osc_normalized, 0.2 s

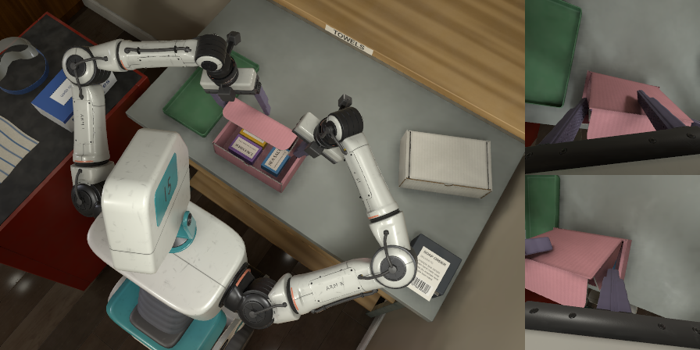R 427 -121 143, 1 34 -94, -1 -94 -34, 0. L 451 57 169, 17 -21 -96, 34 -90 26, 100. Base. Camera -35 -298 1204, 31 20 -93, 53 -85 0

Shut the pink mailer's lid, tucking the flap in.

[-0.050, -0.003, -0.067, 0.000, 0.000, 0.000, 0.93, -0.064, 0.004, -0.079, -0.005, -0.081, 0.002, -0.55, 0.000, 0.000, 0.000]
